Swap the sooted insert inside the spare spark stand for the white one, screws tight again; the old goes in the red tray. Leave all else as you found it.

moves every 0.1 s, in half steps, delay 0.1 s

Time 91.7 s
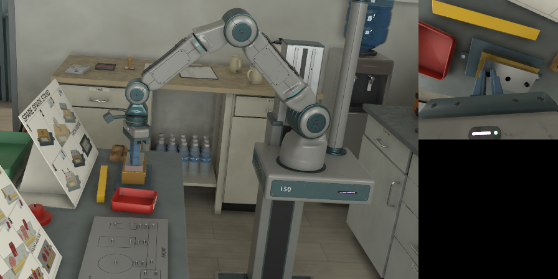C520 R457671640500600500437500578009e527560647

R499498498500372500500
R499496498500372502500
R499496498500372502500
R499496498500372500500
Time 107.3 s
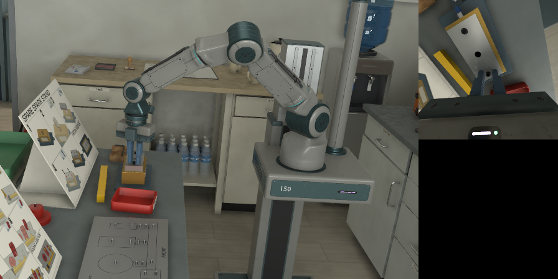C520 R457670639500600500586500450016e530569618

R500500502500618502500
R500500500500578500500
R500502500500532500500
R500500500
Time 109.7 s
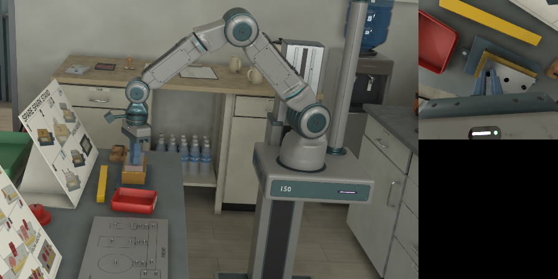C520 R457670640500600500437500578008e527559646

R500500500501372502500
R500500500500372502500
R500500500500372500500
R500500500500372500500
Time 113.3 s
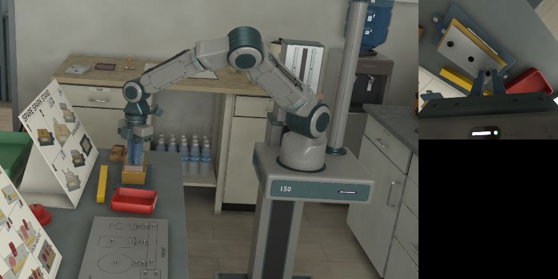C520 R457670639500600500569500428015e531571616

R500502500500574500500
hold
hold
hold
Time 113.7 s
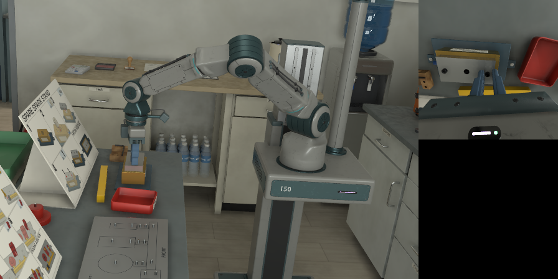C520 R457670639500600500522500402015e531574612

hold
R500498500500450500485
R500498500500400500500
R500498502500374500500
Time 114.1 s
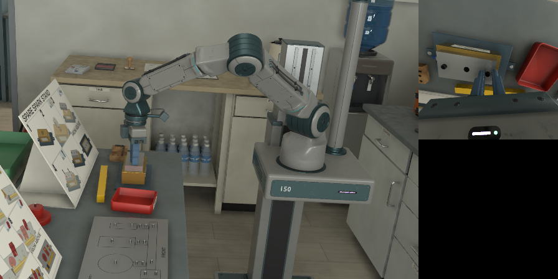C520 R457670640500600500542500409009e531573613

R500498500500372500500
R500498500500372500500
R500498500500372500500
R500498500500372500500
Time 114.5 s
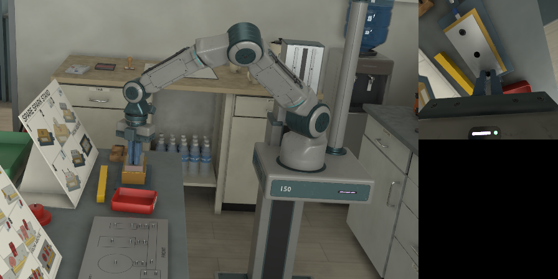C520 R457670640500600500599500487008e530566623

R500498500500372500500
R500498500500372500500
R500498500500372500500
R500498500500372500500
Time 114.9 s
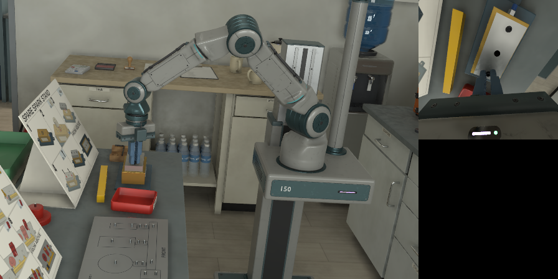C520 R457670640500600500579500561008e529563629

R500498500500372500500
R498498500500374500500
R498498500502374500500
R498498500502372500500
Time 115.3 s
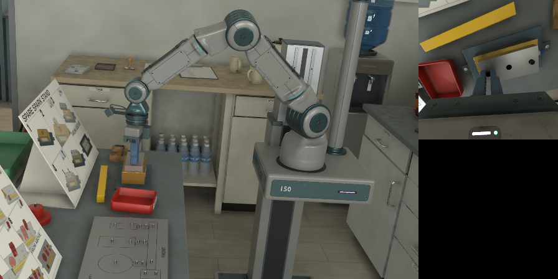C520 R457670640500600500502500600008e528561638

R498498500500372502500
R498498500500372502500
R498498500500372500500
R498498500500372500500
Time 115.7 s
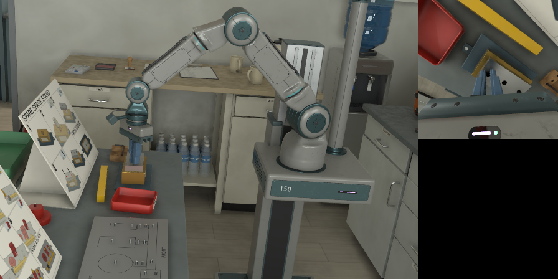C520 R457670640500600500423500564008e527559646

R500498500500372502500
R500498500500372502500
R500500500502372500500
R500500500502372500500
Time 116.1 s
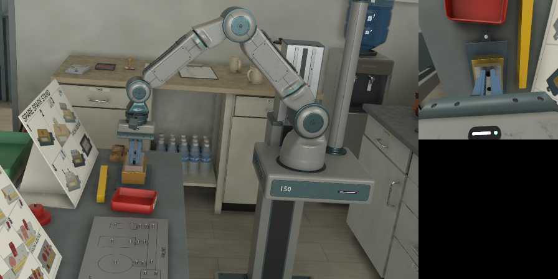C520 R457670640500600500405500469008e526559656

R500498500500372500500
R502498500500372500500
R502498500500382500500
R502500500500422500500
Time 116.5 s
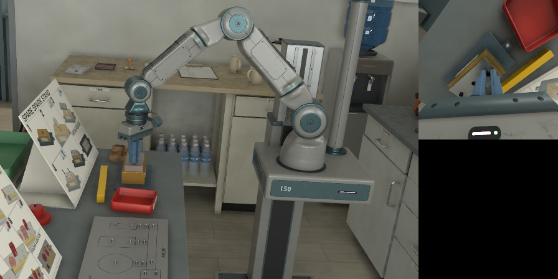C520 R457670640500600500464500407008e524560664

R500498500
hold
hold
hold
R500500500500500500510
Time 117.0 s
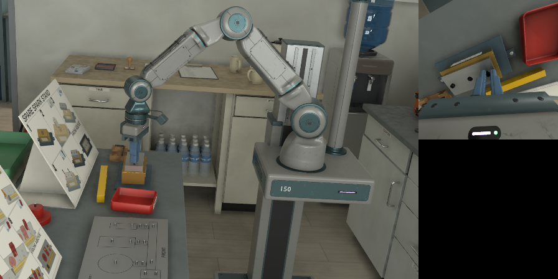C520 R457670640500600500477500403008e524560666

hold
hold
hold
R500498500500520500500
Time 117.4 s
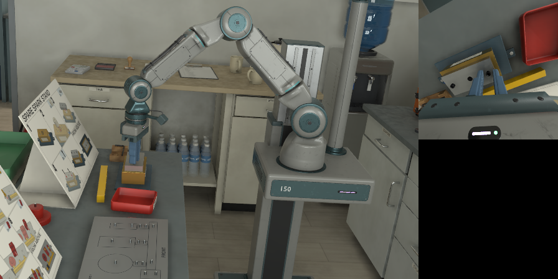C520 R457670640500600500477500403018e524560666

R500496500500558500500
R500494500500590500500
R502494500500610500500
R502492500500616500500
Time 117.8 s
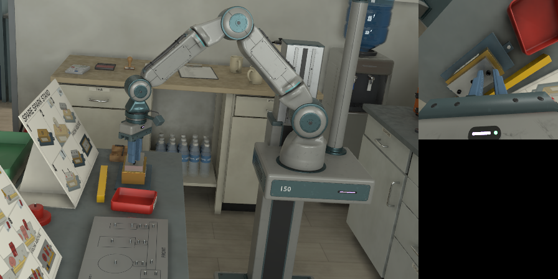C520 R457669640500600500438500422018e525559661

R500488502500618500500
R499488506500618500500e511494474
R499492512498620500500
R500496516498620500500
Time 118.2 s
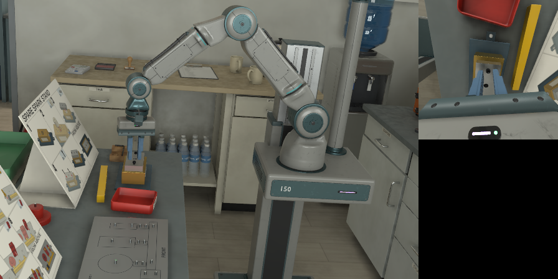C520 R457667640500600500401500483018e527558656

R499496520500618498500
R498498524500618498500
R497500528500620500500
R498502531500620500500
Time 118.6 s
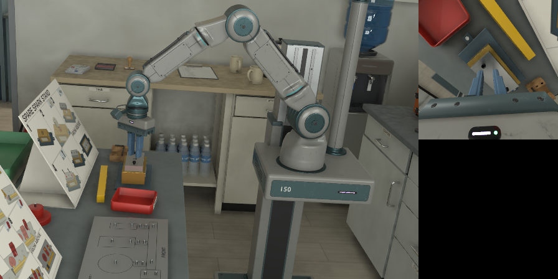C520 R457666644500600500421500562018e528558650

R498500531500618500500
R498500532498618500500
R497500534498618500500
R497500534500618500500
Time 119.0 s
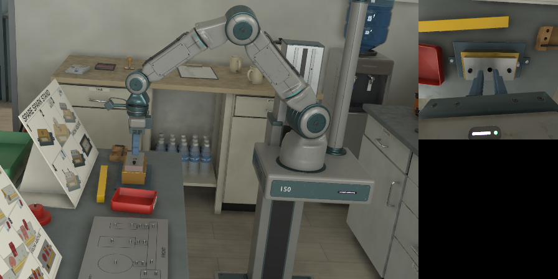C520 R456666651500600500504500600018e528559645

R496500532500618500500
R497500528500620500500
R497502528500620500500
R498504524500618500500
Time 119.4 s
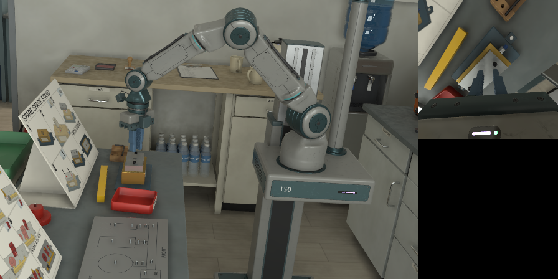C520 R456666657500600500570500572018e528561641

R499508520500618500500
R500510515500618500500
R500514506500618500500
R500514500500618500500
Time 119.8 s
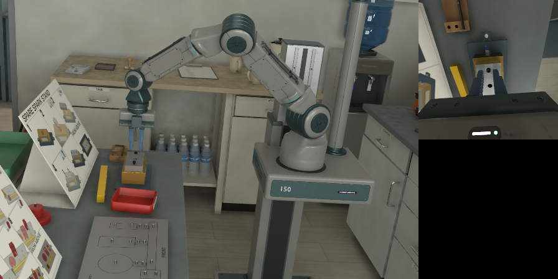C520 R455668661500600500599500487018e525566633

R500512500500620500500
R500510500500614502500
R502510500500602502500
R502508500500572500500
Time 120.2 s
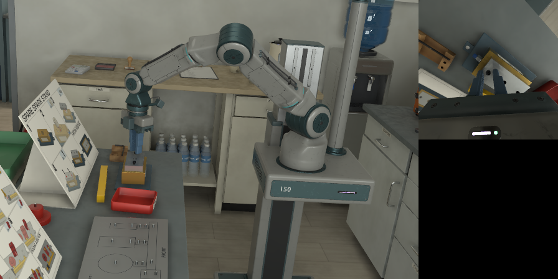C520 R455670661500600500558500419018e524571625

R500504500500536500500
hold
hold
R500500500500500500482
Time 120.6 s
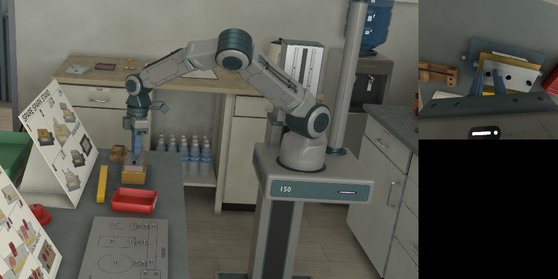C520 R455671661500600500537500407018e524573624

hold
hold
hold
R500500500500490500500
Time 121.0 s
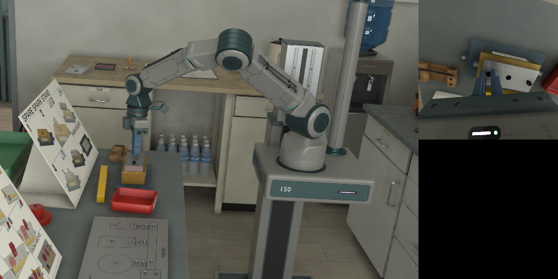C520 R455671661500600500537500407009e524573624

R500500500500450500500
R500500500500404500500
R500500500500378500500
R500500500500372500500
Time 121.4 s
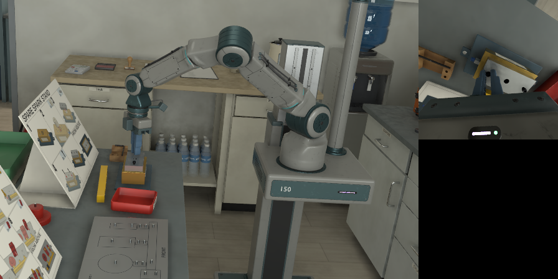C520 R455671661500600500565500424009e524570627

R500500500500372500500
R500500500500372500500
R500500500500372500500
R500500500502372500500
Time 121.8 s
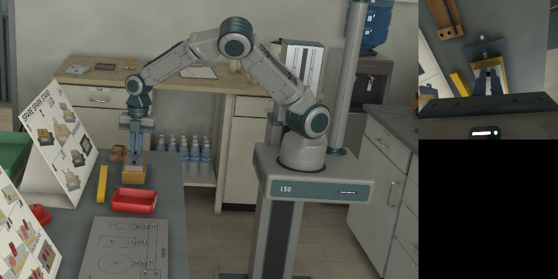C520 R455671661500600500600500503009e525565636

R500500500502372500500
R500500500500372500500
R500500500500372498500
R498500500500374500500
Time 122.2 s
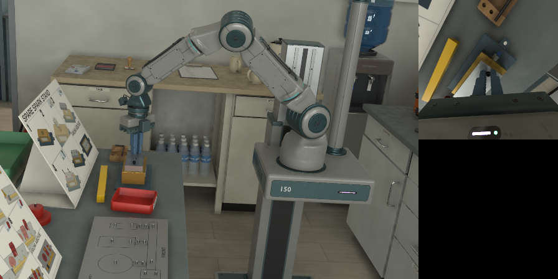C520 R455671661500600500550500587009e525561646

R498498500500374500500
R498498500500372500500
R498498500500372500500
R498498500500372502500
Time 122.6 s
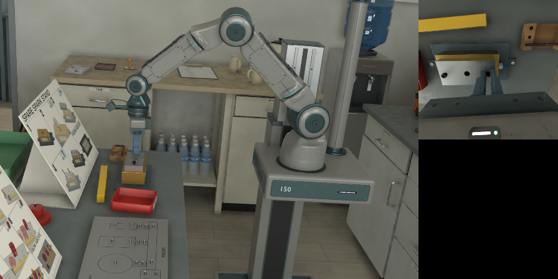C520 R455671662501600500464500593009e525560655

R498498500500372502500
R498498500501372502500
R498498500502372500500
R498498500502372500500
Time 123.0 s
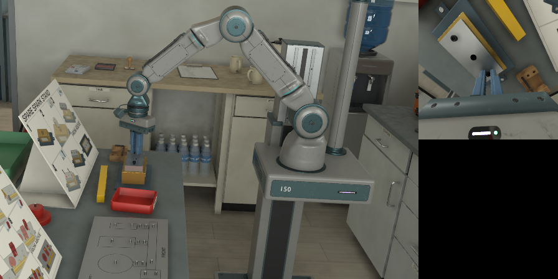C520 R455671662500600500405500530009e525559663

R498498500500372500500e500502549
R500498500500374502500
R500498500500374502500
R500498500500380500500
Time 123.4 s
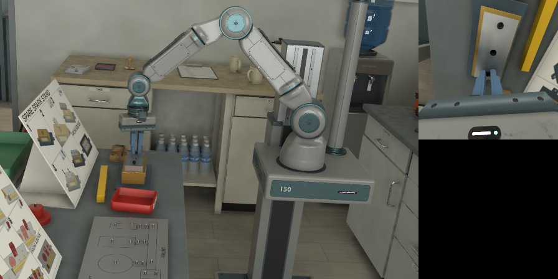C520 R455671662500600501411500454009e525560670

R500498500500422500500
R500498500500468500500
hold
hold
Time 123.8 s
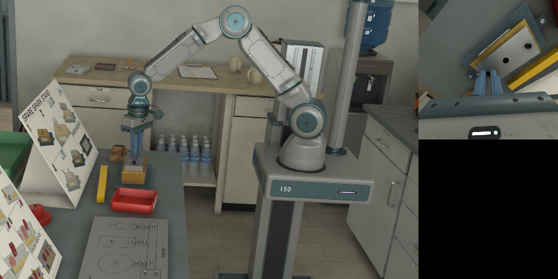C520 R455671662500600500451500413009e525561675

R500498500500550500510
R500498500498600500507
R500500498498626500500
R500502500500628500500
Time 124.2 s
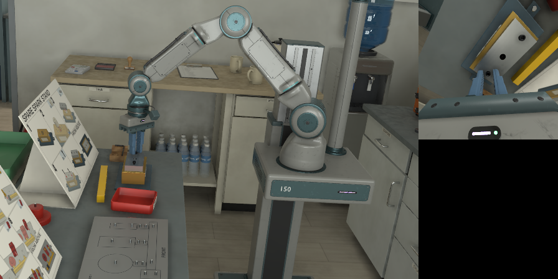C520 R455671662500600500425500433019e525560672

R500500500500628500500
R500498500500628500500
R502500500498628500500
R500500500498628500500
